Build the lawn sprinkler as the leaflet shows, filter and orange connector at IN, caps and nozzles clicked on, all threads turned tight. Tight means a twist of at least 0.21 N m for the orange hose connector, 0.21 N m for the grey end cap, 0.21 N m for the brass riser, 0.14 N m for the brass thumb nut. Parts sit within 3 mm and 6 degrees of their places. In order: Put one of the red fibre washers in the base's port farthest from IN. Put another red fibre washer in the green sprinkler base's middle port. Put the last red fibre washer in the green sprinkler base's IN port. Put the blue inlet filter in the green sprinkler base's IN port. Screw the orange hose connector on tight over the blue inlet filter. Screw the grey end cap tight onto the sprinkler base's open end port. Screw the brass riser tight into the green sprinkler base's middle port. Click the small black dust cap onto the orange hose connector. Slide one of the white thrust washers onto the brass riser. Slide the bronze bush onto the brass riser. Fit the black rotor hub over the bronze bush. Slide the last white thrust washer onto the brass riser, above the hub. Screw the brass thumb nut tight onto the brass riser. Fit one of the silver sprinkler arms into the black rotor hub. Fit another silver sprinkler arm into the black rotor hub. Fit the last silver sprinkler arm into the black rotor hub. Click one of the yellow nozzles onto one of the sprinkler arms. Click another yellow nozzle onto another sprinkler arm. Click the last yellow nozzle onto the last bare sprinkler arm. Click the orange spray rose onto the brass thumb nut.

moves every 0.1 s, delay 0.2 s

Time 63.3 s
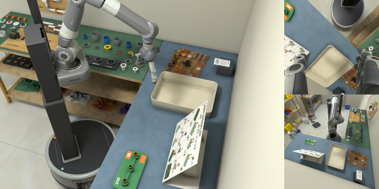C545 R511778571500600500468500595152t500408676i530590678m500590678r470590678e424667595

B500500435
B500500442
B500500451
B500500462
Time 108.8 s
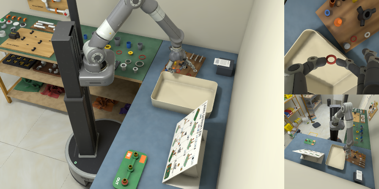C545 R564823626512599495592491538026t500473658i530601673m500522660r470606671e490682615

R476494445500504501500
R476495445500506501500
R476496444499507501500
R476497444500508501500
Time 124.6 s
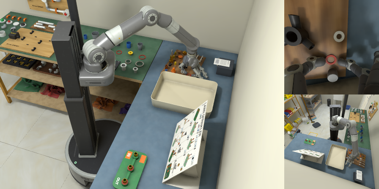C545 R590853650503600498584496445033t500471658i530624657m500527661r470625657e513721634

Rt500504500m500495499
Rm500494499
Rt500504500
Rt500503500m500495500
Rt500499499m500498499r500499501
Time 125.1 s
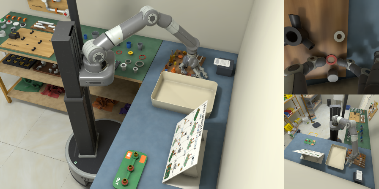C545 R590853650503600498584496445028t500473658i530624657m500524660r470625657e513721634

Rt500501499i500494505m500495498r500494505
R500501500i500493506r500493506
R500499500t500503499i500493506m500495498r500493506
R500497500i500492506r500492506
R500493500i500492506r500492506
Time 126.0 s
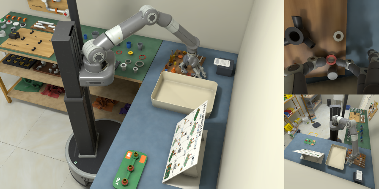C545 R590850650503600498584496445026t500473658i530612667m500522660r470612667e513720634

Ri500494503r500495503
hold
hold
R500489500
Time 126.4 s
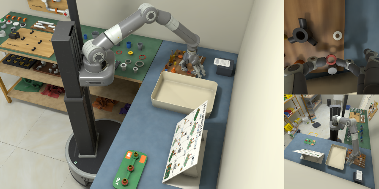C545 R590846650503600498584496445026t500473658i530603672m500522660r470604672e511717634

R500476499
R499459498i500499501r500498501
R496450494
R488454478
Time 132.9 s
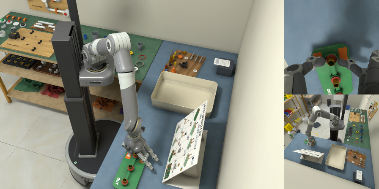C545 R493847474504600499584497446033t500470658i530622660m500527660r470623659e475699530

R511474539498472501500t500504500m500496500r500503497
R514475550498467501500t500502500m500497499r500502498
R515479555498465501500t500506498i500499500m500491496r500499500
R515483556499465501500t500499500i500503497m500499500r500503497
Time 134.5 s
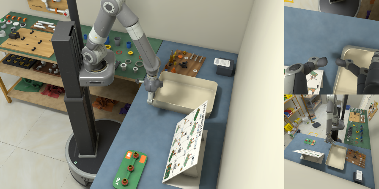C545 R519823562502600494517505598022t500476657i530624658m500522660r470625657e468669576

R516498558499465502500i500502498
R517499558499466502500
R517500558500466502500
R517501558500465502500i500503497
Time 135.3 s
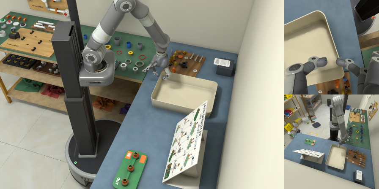C545 R534822614501600492420505560023t500476657i530623659m500522660r470625657e480673589

R516510557500465503500
R516514556499466503500
R515518555499466503500
R513525549500467502500e529532527
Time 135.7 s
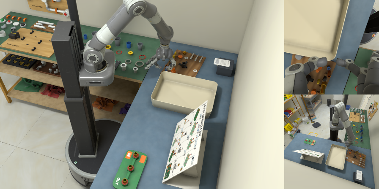C545 R542826639501600492401501511023t500476657i530623659m500522660r470625657e494682596

R511530540500469502500
R507527525500477501500
R503519510500486501500
R501509502501494500500
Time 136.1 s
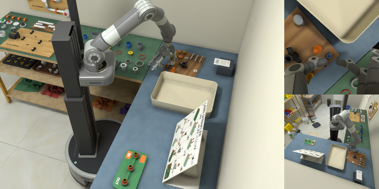C545 R547838659500600490407496463023t500476657i530623659m500522660r470625657e507697608

hold
hold
hold
R499509498
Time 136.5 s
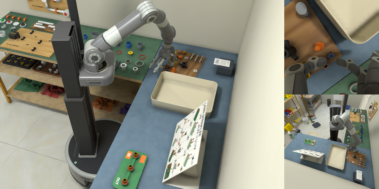C545 R548841661501600491411496455023t500476657i530623659m500522660r470625657e510701610

R499517498
R499519499
R500515500
R500509500
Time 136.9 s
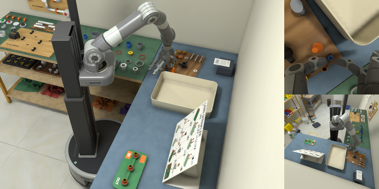C545 R548846660501600491411496455023t500476657i530623659m500522660r470625657e511703610

hold
hold
Rt500504501i500502498m500496500
Rt500505501m500495500
Rt500505500m500495500
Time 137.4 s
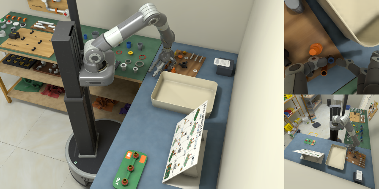C545 R547849660501600491411497455023t500476657i530623659m500522660r470625657e513706611

Rt500501500m500495500
Rt500498500m500495500
Rt500500499m500498499r500499501
Rt500503498i500499501m500496497r500493506
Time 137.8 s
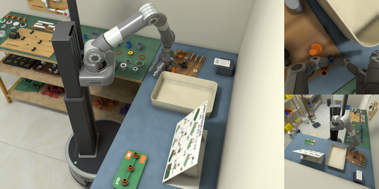C545 R548849660501600491411497455014t500479658i530622660m500517660r470625657e513706611

Ri500495504m500498498
R500499500t500504498i500493505m500496498r500492506
R500496499i500493505r500492506
R500492499i500493505r500492506
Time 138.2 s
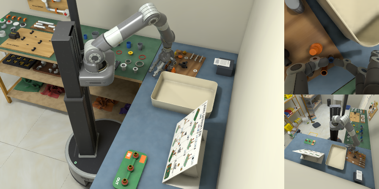C545 R547849660501600491411497455012t500480657i530618663m500515659r470619662e513706611

R500485500i500492505r500492505
R500481500i500492505r500492505
R500487500i500493504r500492505
Ri500494504r500492505
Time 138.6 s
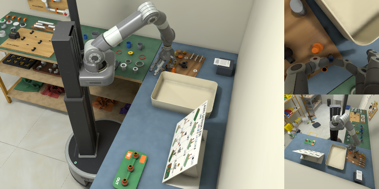C545 R548844660501600491411497455011t500480657i530609669m500515659r470610668e511703610

Rt500503500i500494503
hold
R499498500
R499490500
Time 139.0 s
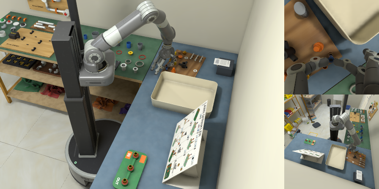C545 R548842660501600491411497455011t500481657i530602673m500515659r470601673e510701609

R500479498500501500500
R497467488500505500500
R493460476501510499500
R489466460501513499500
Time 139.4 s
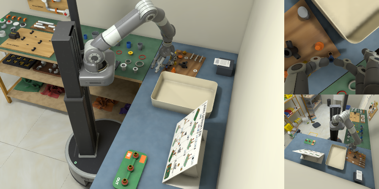C545 R547836659501600491410497457011t500481658i530600674m500515660r470601674e508699608

R486476449501515500500
R484485443501517500500
R484489441501517500500
R483491441501517500500
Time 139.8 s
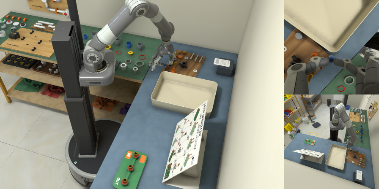C545 R542822641501600493403499476011t500481658i530600674m500515660r470601674e496684597

R484492441501517501500
R484494441501517501500
R484495441501516500500
R483496441500516500500
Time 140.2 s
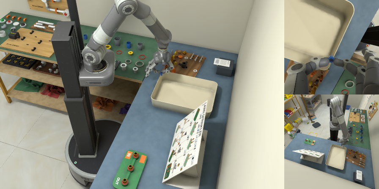C545 R534819615499600495400500503011t500481658i530600674m500515660r470601674e483675585

R483497441500517501500
R484498441501517501500
R484499441501516500500
R484499441500516500500
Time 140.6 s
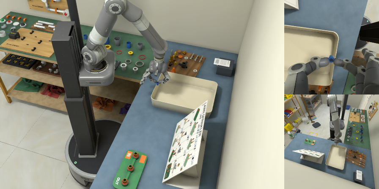C545 R526817589498600497404499528011t500481658i530600674m500515660r470601674e471670578

R484500442500517501500
R484501441500517501500
R484501440500516501500
R483501441500516501500
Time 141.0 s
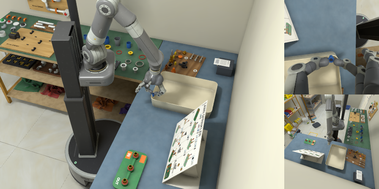C545 R519817563497600499414498552011t500481658i530600674m500515660r470601674e463668571

R483503442500517500500
R484504441500517500500
R484504441500516501500
R484505442500517501500
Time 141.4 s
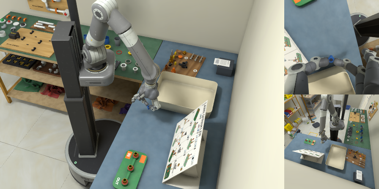C545 R511818537497600501430497572011t500481658i530600674m500515660r470601674e459670562

R484507442500517501500e495513470
R484508441499516501500e494516468
R483510441499516501500e493518466
R484512443500517501500e492521465
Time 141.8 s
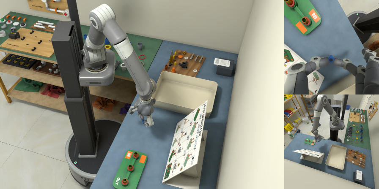C545 R504821511496600503451495587011t500481658i530600674m500515660r470601674e457675549

R484514444500517501500e495524467
R485519447500516502500
R487523453499515502500
R492521470499510501500
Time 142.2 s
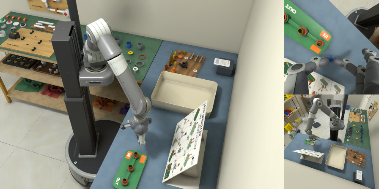C545 R496826485495600505475494597011t500481658i530600674m500515660r470601674e454685534

R497516487499506500500
R500508497
hold
R501500501
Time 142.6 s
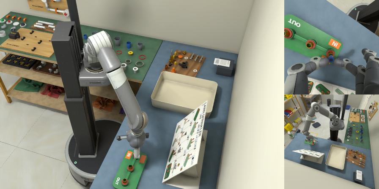C545 R493835474494600506489493599011t500481658i530600674m500515660r470601674e455694524

hold
hold
hold
R500502501499500500500
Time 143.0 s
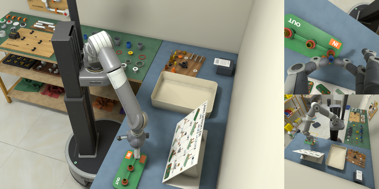C545 R493835474494600505489494599011t500481658i530600674m500515660r470601674e455695524

R501504501498500500500
R501506501
R500507501499500500500
R499507500
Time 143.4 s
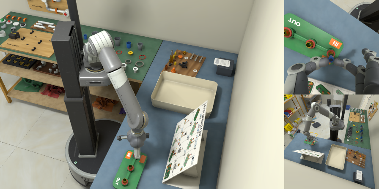C545 R493837474494600504489496599011t500481658i530600674m500515660r470601674e456695524

R500506501
hold
R500500500
Rt500503498m500496499
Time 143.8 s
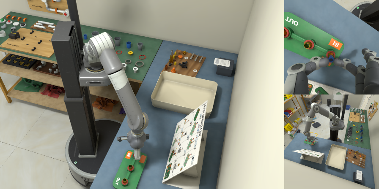C545 R493839474494600503489496599011t500481658i530600674m500515660r470601674e457696524

hold
R500501500t500504498i500501499m500494498r500501499
R500505500t500507496i500502499m500489494r500502499
R500509500t500510495i500501500m500483491r500500499
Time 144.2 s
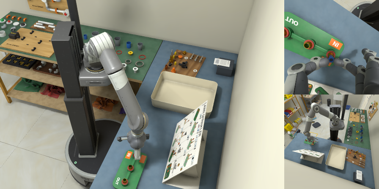C545 R493839474494600503489496599011t500481657i530600674m500515660r470601674e457696524

R500510500i500497502m500483490r500497501
R500508500t500510494i500495503m500482490r500495502
R500506500i500495502r500496502
R500506500t500510495i500496502r500496502
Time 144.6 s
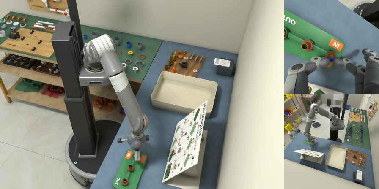C545 R493843474494600503489496599010t500482657i530600674m500516661r470599674e458698522

R500503500
R500500500t500509496m500484492
Rt500506497i500502499m500488494r500502499
Rt500504498i500506497m500491496r500506497
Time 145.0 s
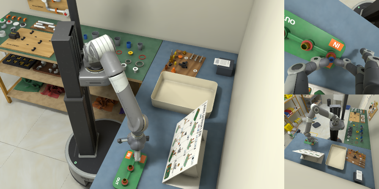C545 R493843474495600503489496599010t500482657i530596676m500516660r470596676e458698522

Rt500502499i500511494m500494497r500511495
Ri500513493r500513493
Ri500508496m500495498r500507496
R500500500t500501500i500497501m500498500r500497501
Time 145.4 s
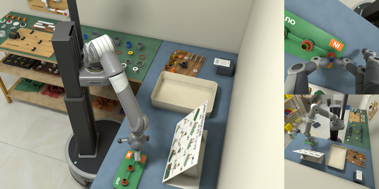C545 R493843474494600503489496599010t500482657i530602673m500516660r470603672e458698522

Rt500499500i500491505m500501500r500491504
Rt500498500m500502500r500492504
Rt500496500m500504500
Rt500495500i500498501m500505500
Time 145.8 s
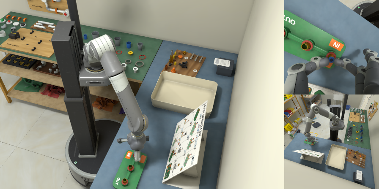C545 R493843474494600503489496599011t500481658i530602673m500516661r470602672e458698522

Rt500495500i500512493m500506500r500511494
Ri500516490r500518489
Ri500516490r500519488
Ri500514489r500515489
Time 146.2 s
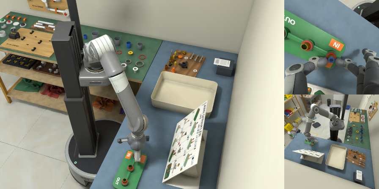C545 R493843474494600503489496599022t500476658i530605672m500521661r470604671e458698522

Ri500510492r500509493
Ri500508494m500500499r500506495
R500499501
R502497503
